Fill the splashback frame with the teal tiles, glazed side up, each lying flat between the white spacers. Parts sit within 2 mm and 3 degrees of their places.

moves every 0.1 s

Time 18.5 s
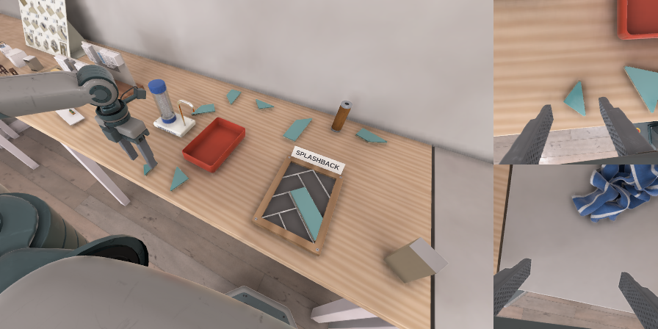C552 R670577265500600500591500459128e649510182 L415631360500600500590500456067e348549310 E524552

L499504500500499500497
L498509501500499500491
L498515502
L498517502500500500494
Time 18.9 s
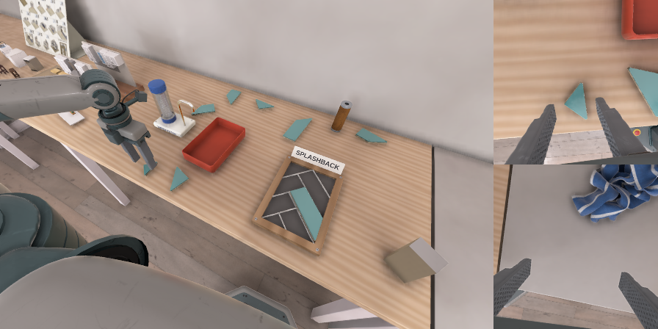C552 R670577265500600500591500459128e649510182 L414635361500600500590500457052e348549310 E524552

L499516501
L499514500500500500494
L500509499
L500506499
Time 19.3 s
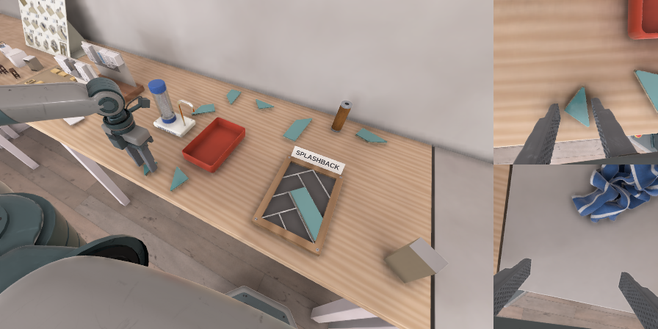C552 R670577265500600500591500459128e649510182 L414640361500600499590500457046e349550312 E524552

hold
hold
hold
L499499499501500500460
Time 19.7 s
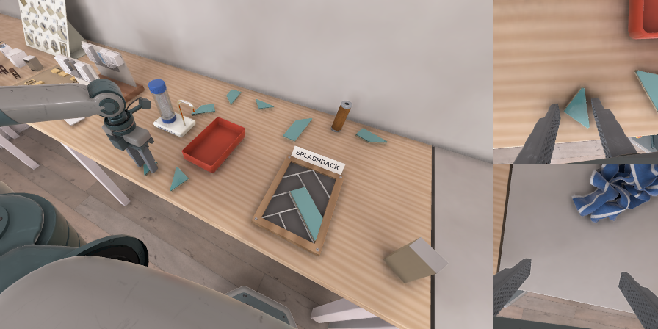C552 R670577265500600500591500459128e649510182 L414640361500600500590500457046e349550312 E524552

L499499499501500500460
L499499499500500500461
hold
L500498499
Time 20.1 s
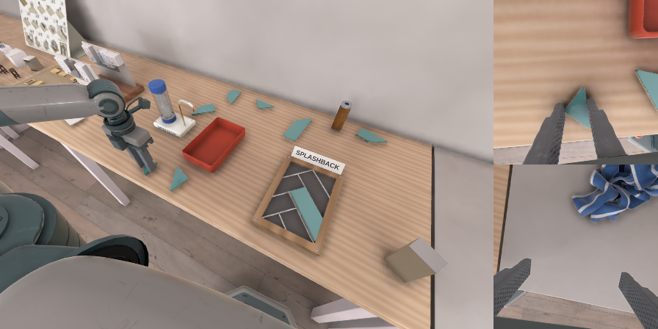C552 R670577265500600500591500459128e649510182 L414640361500600500590500457033e349550312 E524552

L500492500
L502483499501501500500
L510469498501505500500
L520459495500509500500
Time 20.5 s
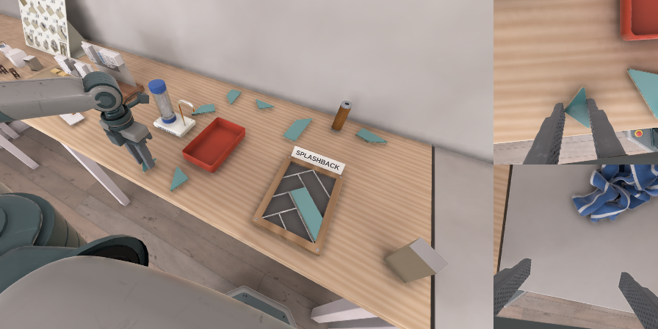C552 R670577265500600500591500459128e649510182 L415635361500600500590500456033e349549311 E524552

L534456492500515500500
L544461489499519500500
Re500499502 L552471487499522500500e523497538
L554479485499523500500
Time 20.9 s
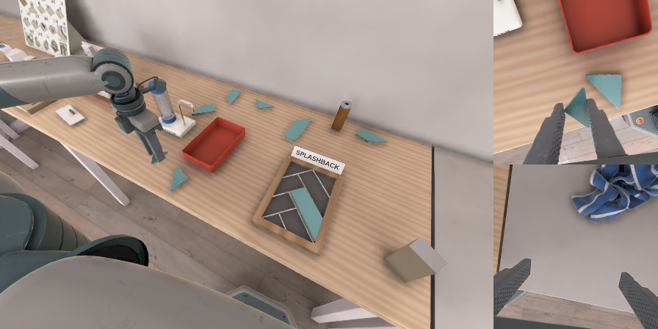C552 R670577265500600500591500459128e649510182 L432621358500600500576500435033e354549320 E524552

L555485483500523500500
L555490482500523499500
L555494480500523499500
L555496479500523499500
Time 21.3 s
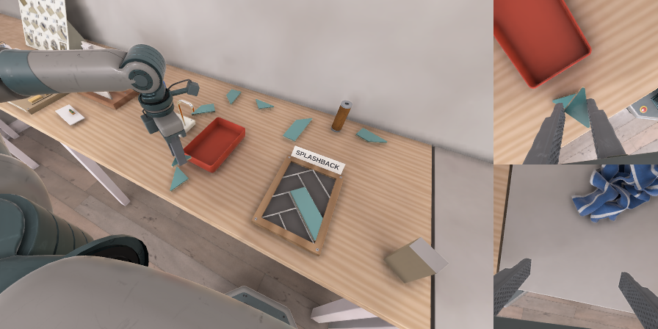C552 R670577265500600500591500459128e649510182 L451617351500600500555500417033e365548335 E524552

Re500499501 L555499478500524500500e549497546
L555501477499524500500e552496545
L555502476499523500500
L555503474499523499500
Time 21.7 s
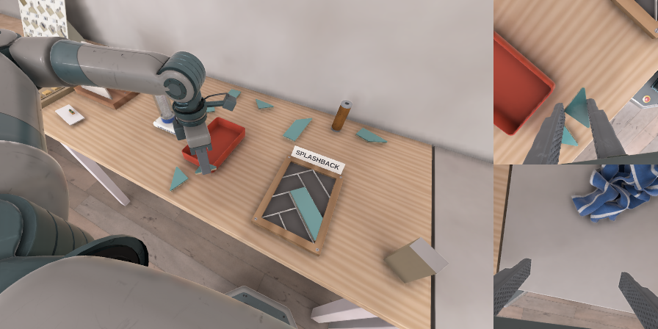C552 R670577265500600500591500459128e649510182 L470618344499600500530500404033e383546351 E524552

L554505472500523499500
L554506472500523499500
L553507471500523499500
L553509470500523499500
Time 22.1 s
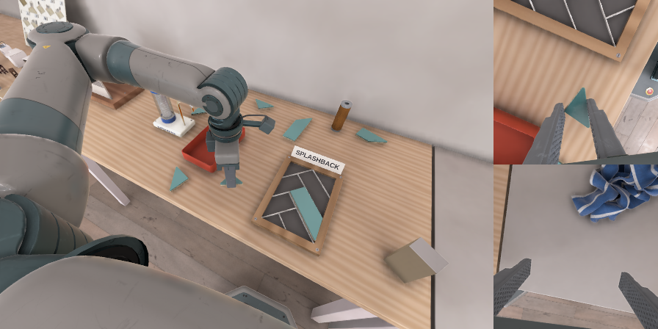C552 R670577264500600500591500459128e649510182 L487619335500600500505500400033e407548363 E524552

L553511469500523499500e575507520
L552512468500523499500
L549514467500523499500
L545516467500523499500
